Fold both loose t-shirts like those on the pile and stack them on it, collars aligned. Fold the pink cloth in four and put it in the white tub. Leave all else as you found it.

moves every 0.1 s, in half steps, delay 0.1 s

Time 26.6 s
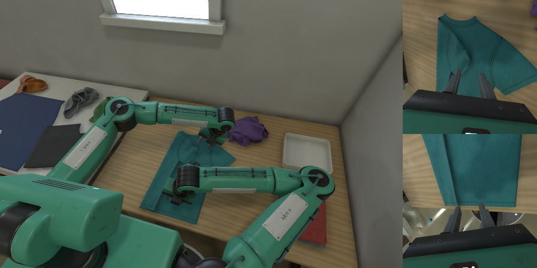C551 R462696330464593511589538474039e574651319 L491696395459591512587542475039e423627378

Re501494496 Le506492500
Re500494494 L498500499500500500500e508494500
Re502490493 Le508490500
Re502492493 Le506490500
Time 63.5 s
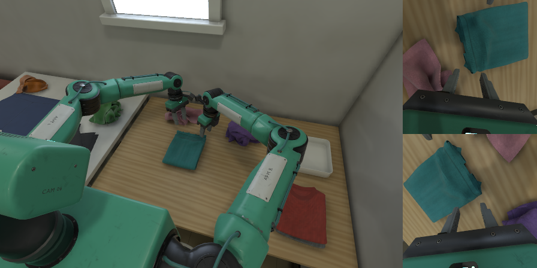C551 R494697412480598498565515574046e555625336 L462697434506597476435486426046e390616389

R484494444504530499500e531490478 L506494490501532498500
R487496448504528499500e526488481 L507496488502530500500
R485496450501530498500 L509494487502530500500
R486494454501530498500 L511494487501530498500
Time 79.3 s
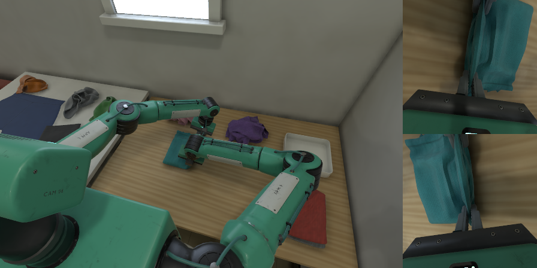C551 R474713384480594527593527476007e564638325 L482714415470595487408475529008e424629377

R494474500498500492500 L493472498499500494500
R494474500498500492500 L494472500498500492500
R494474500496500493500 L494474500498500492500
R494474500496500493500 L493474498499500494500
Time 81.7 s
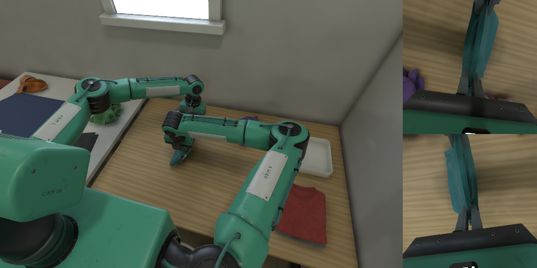C551 R470688385503598520597502475007e553621338 L478688416492598481403497526008e401613387

R498468500498498492500e486468512 L496466499496496493500e486490503
R498466499500498492500 L496466499498496492500
R498466499500500492500 L498466499498496492500
R500468498498498492500 L498468499498494492500
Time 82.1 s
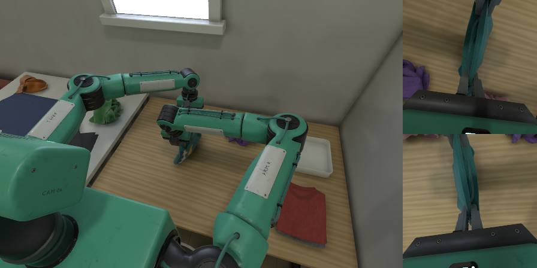C551 R470681385508598520597497476007e551615340 L477681417498598479403503523008e397609388

R504468499499492494500 L500468498499488494500
R506468499500486494500 L500468500500482494500
R514468497500482494500 L500468498500478494500
R518468498499482494500 L500468498500478492500
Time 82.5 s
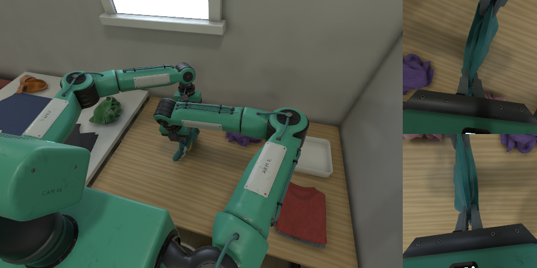C551 R471674385511597520598492483007e550611340 L477675417504598479401507513008e392607389

R522468498499482494500 L500468498498480492500
R526470498500482492500 L500470498499480494500e484488500
R528474497500482492500 L501474498500480494500e484488500
R530476497500482494500 L501476498500478494500e484488500
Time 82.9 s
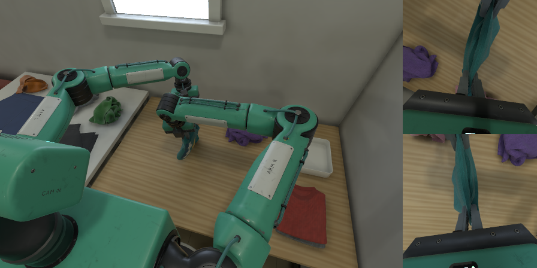C551 R476668385513597521599487496007e553606338 L477668417513597479401512498008e387604389

R530478497500482494500 L501478498500478494500
R529480499500482494500 L501480498500480494500
R527486499500482494500 L500484498500480494500
R525488500500480494500e517488485 L501488498500478494500
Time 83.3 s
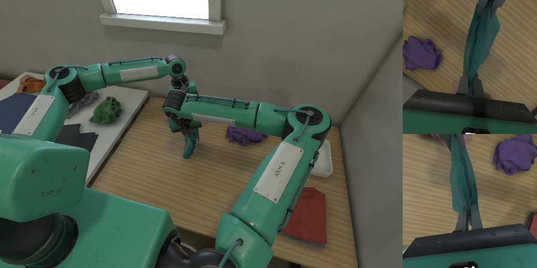C551 R483664385514596523598483510007e558603334 L478664417520596482403517483008e383602389

R525488500501480496500e520488482 L503488495501478496500
R525488502501482496500 L505488497501480496500
R527490501501482496500 L507488494501480496500
R527492501501482496500 L507492496501480496500
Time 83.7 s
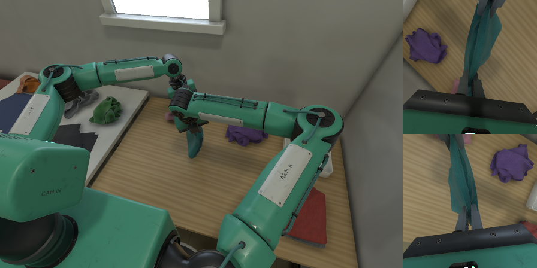C551 R488662385514596526595479524007e562600331 L479662416526596486408521468008e379600389

R528492503501482496500 L507492496503480495500
R528492503503482495500 L509494494503478495500
R530494503503482495500 L509494494501478496500
R528496503501482496500 L509496494501480496500e502492500
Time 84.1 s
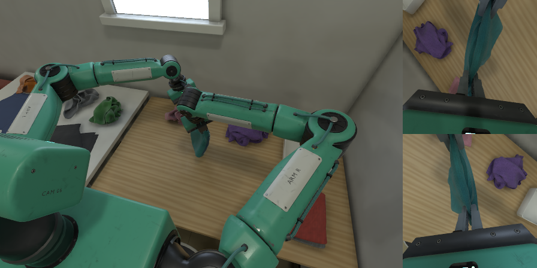C551 R494661386514595529590476536007e567600326 L481661416531595492415524454008e377599389

R517496502 L505496495
hold
hold
hold
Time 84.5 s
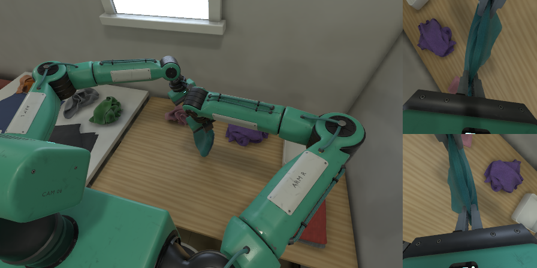C551 R498660387513595530587475541007e570599323 L482661415533594495418526449008e376597389

R500498498500498500500
R500498498
hold
L500498498500498500500
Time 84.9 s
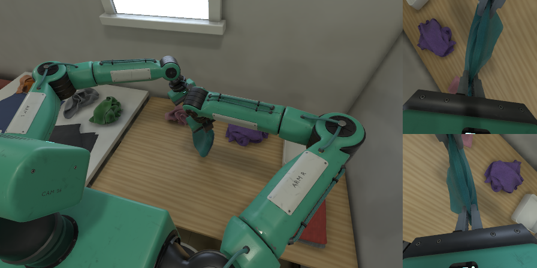C551 R498660387513595530587475542007e570599323 L482661415533594494418526449008e376597389

hold
hold
hold
hold
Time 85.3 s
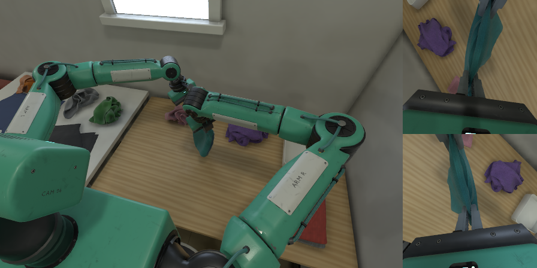C551 R498660387513595530587475542007e570599323 L482661415533594495418525448008e376597389

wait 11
B500500497
B499501489
B499502477
B498503465
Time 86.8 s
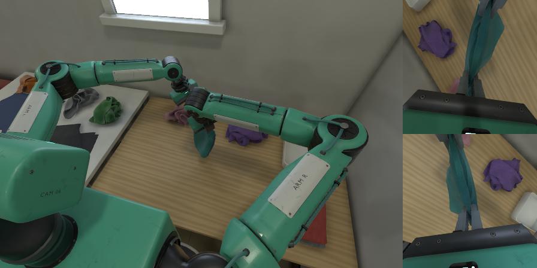C551 R500660385514595529588475540007e571599321 L485661414533594494417525450008e378597390

B498503455
B497504446
B497505437
B496506431
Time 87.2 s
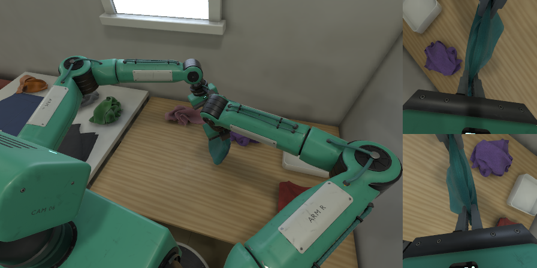C551 R516660374518595527593475527007e576599303 L506661404531594489411525462008e394597395

B496506426
B496506423
B496506421
B496506420
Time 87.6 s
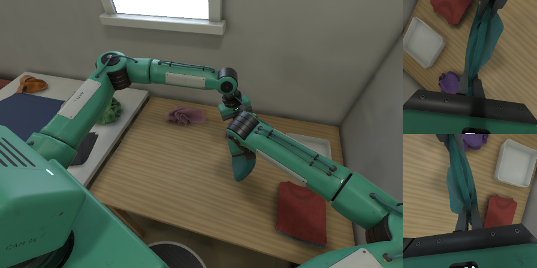C551 R537660351523595523597475506007e580599270 L534661384528594482405525483008e422597400

B497506424
B497506427
B497505432
B497505439
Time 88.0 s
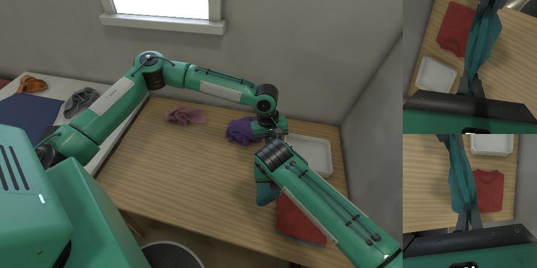C551 R554660325528595517595475484007e577599235 L557661357524594477403525505008e453597397

B497504448
L496498501 B497503458
B498502469
B499502479
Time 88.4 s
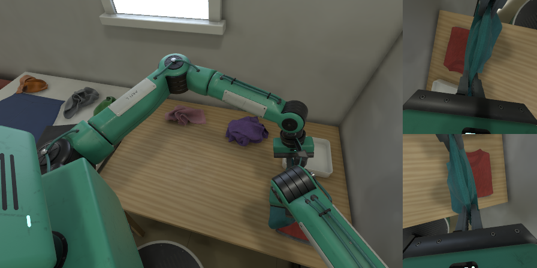C551 R560660306530595513592475470007e569600212 L569661337520594474405525519008e473597392

L498498500500502500500 B500501490
hold
hold
hold
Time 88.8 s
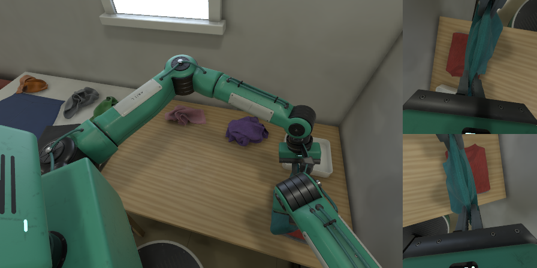C551 R562660302530595512591475468007e567600206 L571661333519594473406525522008e478597390

hold
hold
hold
hold
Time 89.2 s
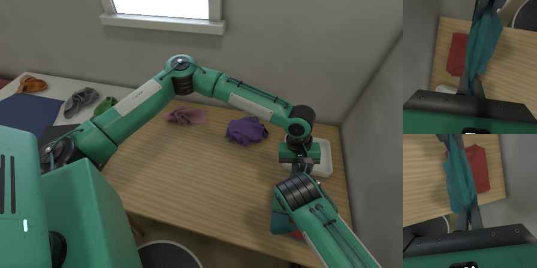C551 R561660302530595512591475468007e567599206 L571661333519594473406525522008e478597390

hold
hold
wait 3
R516498500499502494500 L516498500499498494500
R537500499497502486500 L537500499497498486500
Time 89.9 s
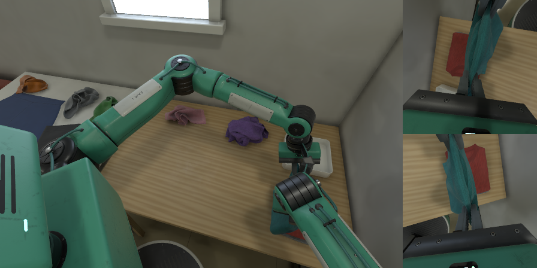C551 R561660302530595512591475468007e567599206 L571661333519594473406525522008e478597390

R545502499496504484500 L543502497496498484500
R543502499496504484500 L543502497496496484500
R541500498496504484500 L541500498496496484500
R539502498496504484500 L539500498496498484500
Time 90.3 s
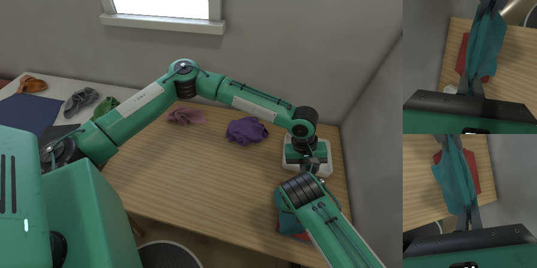C551 R570661302540591508588465467007e567599207 L580661333528591471408535519008e480601388

R539502498496502484500 L538502497496498483500e510516491
R539504498496502484500 L536504497496496483500e510514491
R534504497496504484500 L535504499496496484500
R532504498496504484500 L534504497496496484500
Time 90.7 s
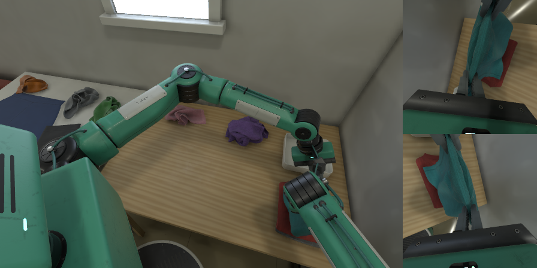C551 R579662302550587505582455466007e567599209 L588662333540586469412546516008e482603387

R532504498496504484500 L532504498496496484500
R532506498497502486500e499496513 L531506498497498486500
R531506498497502488500e500502515 L531506498497498488500
R531506498497502488500e501506510 L531506498497496488500
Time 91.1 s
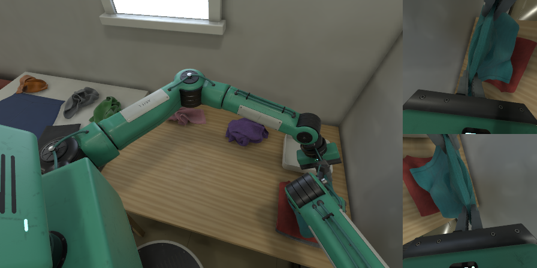C551 R587664301559581501576445466007e567599211 L596664332549581467417555512008e484608385

R529510499497502488500e501510512 L530508497497496486500
R529510499497504486500e500506516 L528510497497498486500
R526510498497504486500 L526510498497498486500
R526512498497502486500 L526512498497498486500
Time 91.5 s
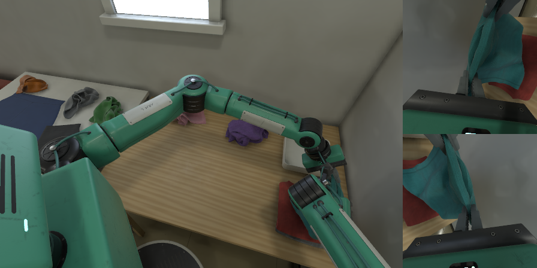C551 R594666301565576497571438466007e567600213 L603666332556576467422562509008e486612383

R526514498497502488500 L526512498497498486500
R524514498497502488500 L524514498497496488500
R522514498497502488500 L522514497497496488500
R520514499497502488500 L520512497497498488500
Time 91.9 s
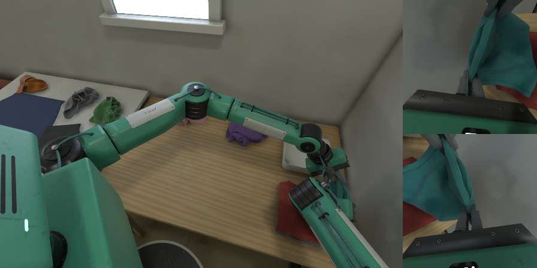C551 R600669300572570494564431466007e567601216 L609670332563570466428569506008e487617381

R512508499498502492500 L510508499498498492500
hold
hold
hold
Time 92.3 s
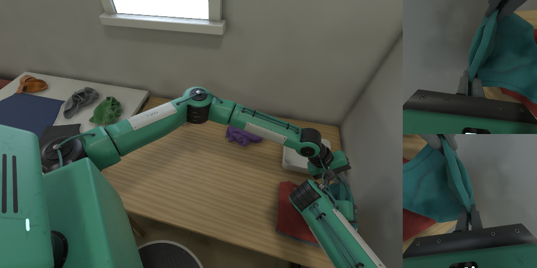C551 R603672300575566492560427467007e567603217 L612672332567566466431572504008e488620379

hold
hold
L500498498
hold
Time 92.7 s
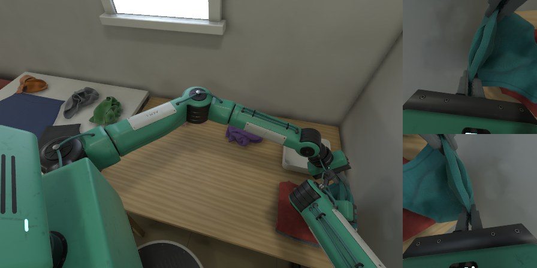C551 R603671300575566492560427467007e567603217 L612672332567566466431572504008e488620379

hold
hold
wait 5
R509496496 L509496496500500498500
R519496493 L519494493e522510472
